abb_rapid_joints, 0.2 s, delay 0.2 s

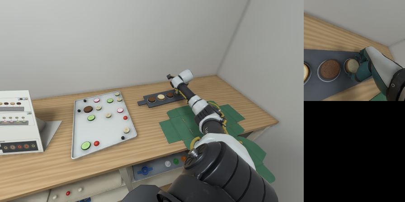R joints 21 58 61 31 -62 41, 411 -750 28, 0 0 -100, 50 -87 0, 31, tips 15 16 124, 15 78 125, 6 45 64, -10 42 57, -22 42 52. Torso joints 338. Base. Head -46 40. Camera 70 -68 586, 50 -55 -67, -72 -69 3
MoveAbsJ [20.6,58.3,60.7,30.6,-62.1,41.0], vmax, fine, tool0;
g_MoveTo 31.0;
Set_thumb [14.7,15.5,124.0];
Set_index [15.2,78.5,125.1];
Set_middle [6.2,44.6,63.9];
Set_ring [-9.6,41.9,57.0];
Set_little [-21.8,41.6,51.8];
Set_torso [338.1];
Set_base [0.0,0.0,0.0];
Set_head [-46.3,40.2];

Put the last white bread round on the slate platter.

MoveAbsJ [20.6,58.2,60.6,30.5,-62.0,41.0], vmax, fine, tool0;
g_MoveTo 28.2;
Set_thumb [14.7,16.0,124.1];
Set_index [15.2,78.0,125.2];
Set_middle [6.2,44.7,63.9];
Set_ring [-9.7,41.3,57.6];
Set_little [-21.4,41.2,52.0];
Set_base [-0.1,0.1,0.0];
